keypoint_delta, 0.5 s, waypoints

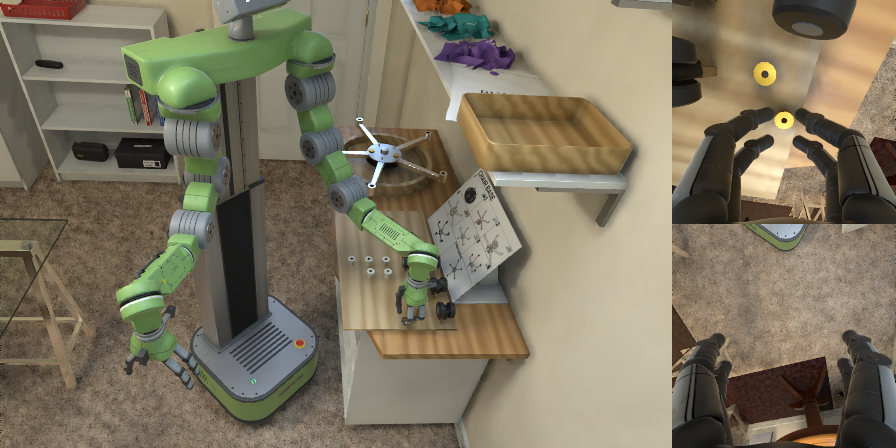R -334 1004 610, 0 100 0, 98 0 -20, 126, tips 18 -74 147, 18 74 147, -18 74 147, -18 -74 147. L 302 1148 923, 0 100 0, 24 0 -97, 22, tips 18 19 147, 18 -19 147, -18 -19 147, -18 19 146. Base. Camera 1978, 5 65 76, 100 -7 0

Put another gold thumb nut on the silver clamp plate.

R500500500500499499500499499 L500528500502499495502499504t500501500i500500500m500499500r500501501 B500500500
